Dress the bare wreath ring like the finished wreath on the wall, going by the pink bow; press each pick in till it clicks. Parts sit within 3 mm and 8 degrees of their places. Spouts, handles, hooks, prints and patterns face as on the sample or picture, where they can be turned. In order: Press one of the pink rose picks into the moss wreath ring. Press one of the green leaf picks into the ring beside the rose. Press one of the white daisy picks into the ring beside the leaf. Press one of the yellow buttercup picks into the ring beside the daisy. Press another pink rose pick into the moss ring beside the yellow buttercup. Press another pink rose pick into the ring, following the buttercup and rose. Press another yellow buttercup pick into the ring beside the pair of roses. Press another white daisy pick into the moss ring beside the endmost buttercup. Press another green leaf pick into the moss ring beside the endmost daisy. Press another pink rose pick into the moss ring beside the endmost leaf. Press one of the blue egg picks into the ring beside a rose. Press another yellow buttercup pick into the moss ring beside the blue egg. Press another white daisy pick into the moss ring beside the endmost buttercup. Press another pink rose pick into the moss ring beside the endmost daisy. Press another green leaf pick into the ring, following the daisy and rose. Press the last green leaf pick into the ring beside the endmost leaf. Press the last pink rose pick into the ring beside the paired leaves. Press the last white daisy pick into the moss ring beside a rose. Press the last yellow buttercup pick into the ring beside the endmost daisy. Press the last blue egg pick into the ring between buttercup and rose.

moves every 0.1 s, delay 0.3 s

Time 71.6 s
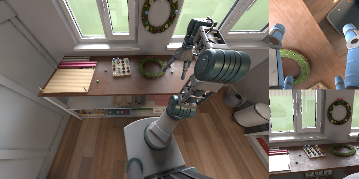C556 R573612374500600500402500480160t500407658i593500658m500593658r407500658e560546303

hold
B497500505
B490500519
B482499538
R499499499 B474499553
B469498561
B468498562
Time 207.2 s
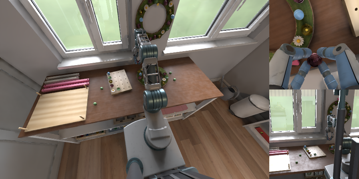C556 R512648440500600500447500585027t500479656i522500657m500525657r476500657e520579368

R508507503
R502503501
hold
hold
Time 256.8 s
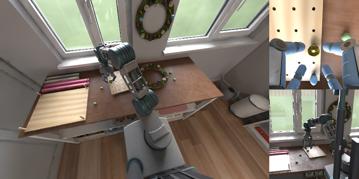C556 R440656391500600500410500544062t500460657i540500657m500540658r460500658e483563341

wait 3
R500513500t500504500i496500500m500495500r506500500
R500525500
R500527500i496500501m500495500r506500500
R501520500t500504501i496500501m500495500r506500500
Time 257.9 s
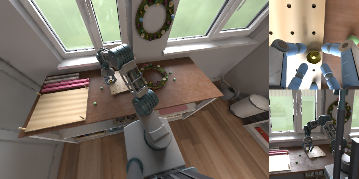C556 R440666391500600499410500544052t500464657i536500658m500535657r466500658e481566343

Rt500505500i494500500m500495500r506500500
Rt500506500i494500500m500495500r506500500
Rt500506500i494500500m500495500r506500500
Rt500506500i499500500m500495500r501500500
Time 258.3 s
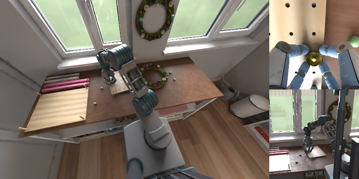C556 R440667391500600500410500544038t500472658i528500658m500528657r474500658e481566344

Rt500504498i492500497m500494498r508500497
Rt500513493i478500489m500481490r522500489
Rt500521488i467500480m500469481r533500479
Rt500523487i464500477m500466478r536500476
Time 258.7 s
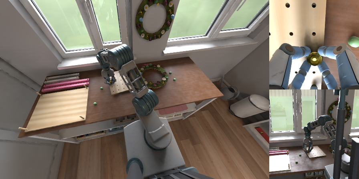C556 R440667391500600500410500544030t500476658i526500659m500525658r477500659e481566344

hold
Rr535500477
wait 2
R500488500
R501476501
R507465502
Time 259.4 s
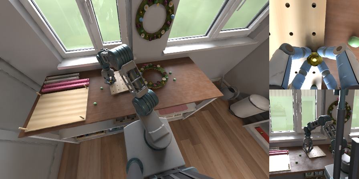C556 R440667391500600500410500544026t500478657i524500657m500523657r479500658e481566344

R515462505
R529466510
R541475515
R549486518500500500500
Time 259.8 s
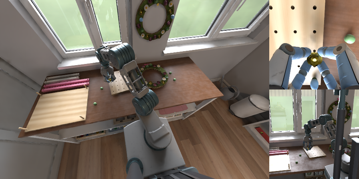C556 R442656392500600500410500544026t500478657i524500657m500523657r479500658e486562341

R552495518500499500500
R552499518
R553500518
R553500518
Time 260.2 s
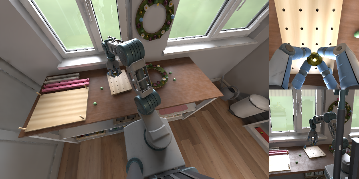C556 R460647398500600500410500544026t500478657i524500657m500523657r479500658e498557341

R553500518
R552500518500499500500
R553500519
R553500519
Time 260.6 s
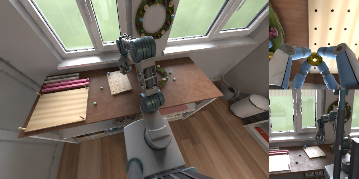C556 R482647405499600500410499543026t500478657i524500657m500523657r479500658e510556343

R553500518500499499500
R552500518
R552500518
R553500518
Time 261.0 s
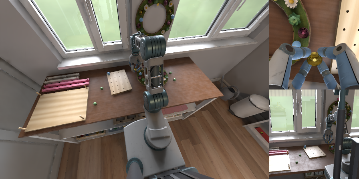C556 R502647412499600500409499542026t500478657i524500657m500523657r479500658e518557346

R553500518
R552500518
R552500519500499500500
R553500518
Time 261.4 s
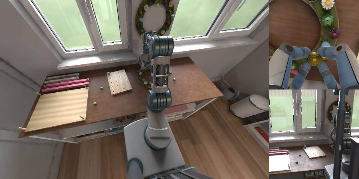C556 R528647421500600500409500542026t500478657i524500657m500523657r479500658e532560353

R553501518
R552504518
R549508517501499500500
R537511513
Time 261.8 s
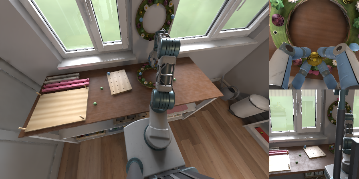C556 R548647427500600499409500541026t500478657i524500657m500523657r479500658e541565358

R522512508
R508508504
hold
hold
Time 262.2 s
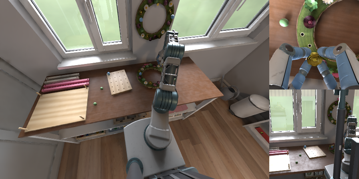C556 R569651434499600500408499540026t500478657i524500657m500523657r479500658e553577365

Rt500521489
hold
R500500500
R500506500
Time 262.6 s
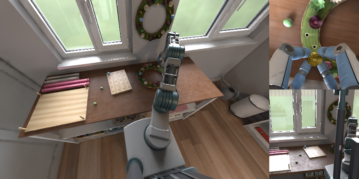C556 R570652435499600500408499540026t500478657i524500657m500523657r479500658e554577365

R499518502
R499524503
R499522502
R499516500
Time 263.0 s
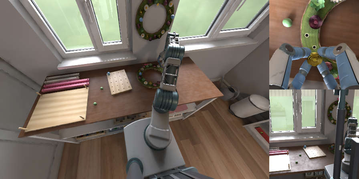C556 R570655435500600500408499540026t500478657i524500657m500523657r479500658e554578366

R499514499
R500514500
R500514501
R500515501
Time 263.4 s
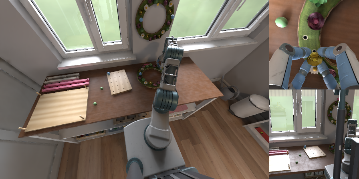C556 R570663435499600500408500540026t500478657i524500657m500523657r479500658e554581367

R500513500
R500514501
R500514501t500522487
hold
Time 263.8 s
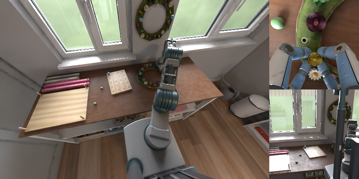C556 R570667436500600501408499540026t500478657i523500657m500523657r479500657e554582369

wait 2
R500504501
R500495501
R500494501
R500494500
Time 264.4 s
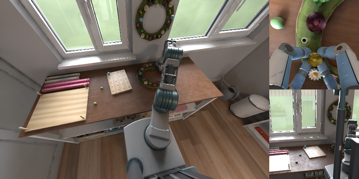C556 R570667436499600501408499540026t500478656i524500657m500523656r479500657e554582368

hold
hold
R500500500t500517492i473500485m500474486r527500484
R500501500t500506498i490500496m500491496r510500496
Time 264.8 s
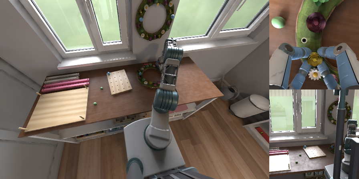C556 R570666435499600500408499540026t500478656i524500657m500523657r479500657e554581367

R500496500t500499500i501500500m500501500r499500500
R499486500t500497500i503500500m500503500r497500500
R496475499t500495499i505500499m500504499r495500499
R489470497t500488500i511500499m500511500r486500499
R474475496t500490501i510500500r488500500
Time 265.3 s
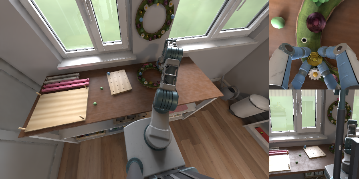C556 R570665435499600500408499540030t500476657i526500658m500525657r477500658e554581367

R459482494
R450491493i502500500
R448497492500501500500t500499500
R448500492
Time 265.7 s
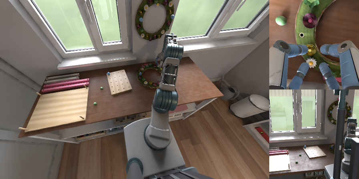C556 R565655435500600501408499540048t500466657i534500657m500533657r466500657e550576365

R448500492
R448500493
R448500493500501501500
R448500493
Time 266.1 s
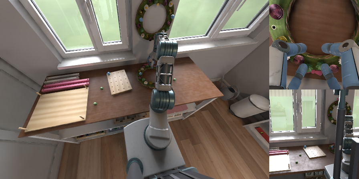C556 R540653431500600501409499541054t500464657i536500657m500536657r464500658e536568361

R449500492
R448500493
R448500493500501500500
R448500492
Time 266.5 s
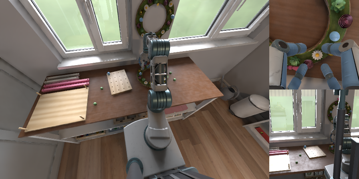C556 R518652429499600501409499542054t500464657i536500657m500536657r464500658e524566359

R448500492
R449500493501500501500
R449500493
R449500493
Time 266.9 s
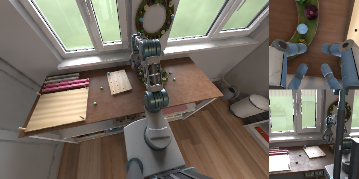C556 R498653426499600501409499542054t500464657i536500657m500536657r464500658e515567358

R448500493500501500500
R448500492
R448500492
R448500493501500501500
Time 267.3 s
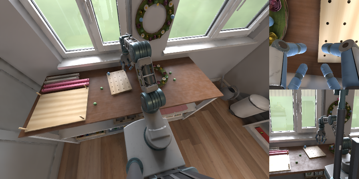C556 R473653423499600502410498543054t500464657i536500657m500536657r464500658e500570357

R449501493
R449502493
R451504493500501500500
R463508495
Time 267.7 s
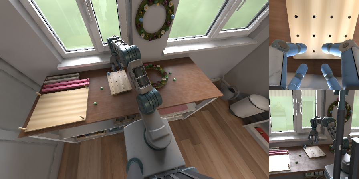C556 R454653420499600502410498544054t500464657i536500657m500536657r464500658e490575357

R477510497
R491507500
R497502500501500501500
hold
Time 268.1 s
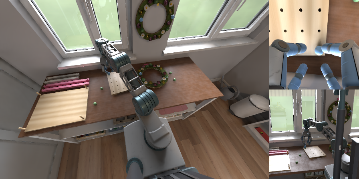C556 R434654417499600502410498544054t500464657i536500657m500536657r464500658e476586357

hold
R500511501t500504500i496500500m500495500r505500500
R500522500
R500523500t500504500i496500500m500495500r505500500
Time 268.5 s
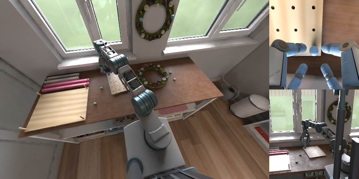C556 R431656417498600503411497545054t500464657i536500657m500536657r464500658e474588357

R500516500t500504500i496500500m500495500r505500500
R500510500t500504500i496500500m500495500r505500500
R500505500t500504500i496500500m500495500r505500500
Rt500504500i496500500m500495500r505500500
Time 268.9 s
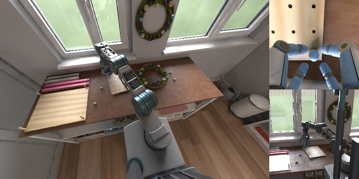C556 R431664417498600503410497544045t500468657i532500657m500532657r468500658e474590357

Rt500504500i496500500m500495500r505500500
Rt500504500i496500500m500495500r505500500
Rt500504500i496500500m500495500r505500500
Rt500504500i496500500m500495500r505500500
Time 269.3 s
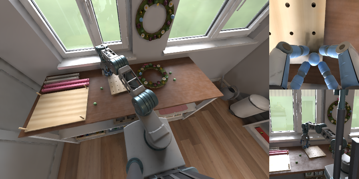C556 R431666417498600503410497544035t500472657i528500657m500527657r473500658e474590358

Rt500504500i496500500m500495500r505500500
Rt500504500i496500500m500495500r505500500
Rt500499500i496500500m500500499r500500499
Rt500508496i488500494m500486493r514500493
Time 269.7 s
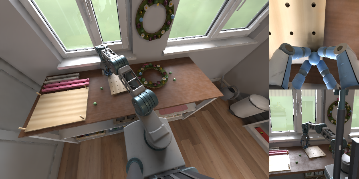C556 R431666417498600503410497545024t500478657i523500657m500521658r479500658e474590358

Rt500517491i476500486m500474484r526500484
Rt500518491i475500485m500473484r528500484
Rt500516492i477500487m500475486r525500485
Rt500515492
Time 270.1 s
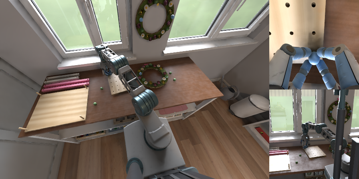C556 R431666417498600503410497544021t500479657i521500657m500519657r481500657e474590357

hold
R501498500
R501488500
R501477500
R507468500500501500500
R517465501500502500500
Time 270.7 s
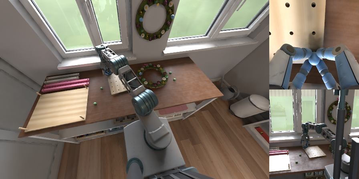C556 R431665417498600503410497545019t500480656i520500657m500518657r482500657e475589357

R533469503499505500500
R545477504499507500500
R552488505500508500500t500516492i476500486m500474485r526500485
R554496504500507500500t500515493i477500487m500476486r525500486
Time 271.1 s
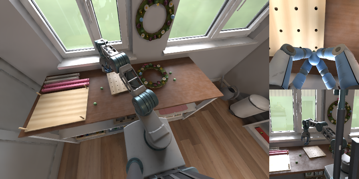C556 R436652418498600503411497546019t500480656i520500657m500518657r482500657e480581356

R555499504499507500500
R555500505499508499500
R555500505500509499500
R555500504500508500500
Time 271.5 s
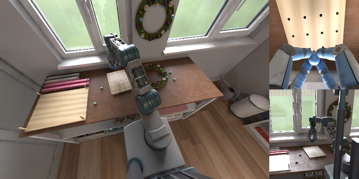C556 R458647419498600503417497556020t500480657i520500657m500518657r482500657e495569354

R556499504500508500500
R555499505500508500500
R554500505499508500500
R555500504499508499500
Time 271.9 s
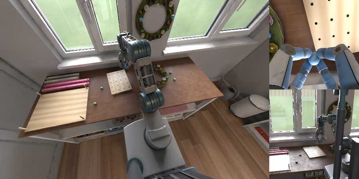C556 R482647421498600503425497566020t500480657i520500657m500518657r482500657e508563353

R555500504500508499500
R554500504500508500500
R555500505500508500500
R555500505500508500500
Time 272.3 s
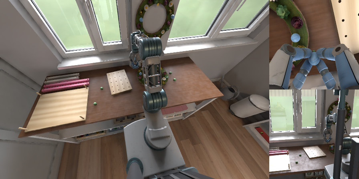C556 R503647422499600503432497573020t500480657i520500657m500518657r482500657e517561353

R554500505500508499500
R555500505500508499500
R555500504500508500500
R555500504500508500500
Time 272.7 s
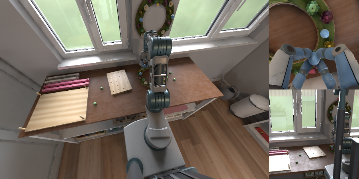C556 R529647424499600503442497582020t500480657i520500657m500518657r482500657e531561354

R554500504500508500500
R554501505500508500500
R555504505500508500500
R552507505500508499500
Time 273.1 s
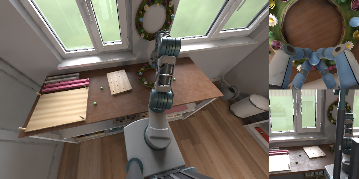C556 R550647426500600503451497587020t500480657i520500657m500518657r482500657e540563355

R538511503500506499500
R522512502501503500500t500516491i475500485m499474485r526500484
R510508501t500515493i477500487m499476487r525500486
Rm499476487
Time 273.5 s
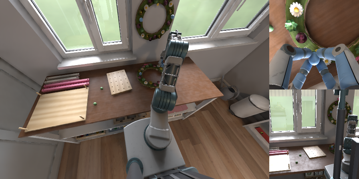C556 R575649428500600502463498593020t500480657i520500657m500518657r482500657e554570359

Rm499476487
Rm499476486
hold
hold
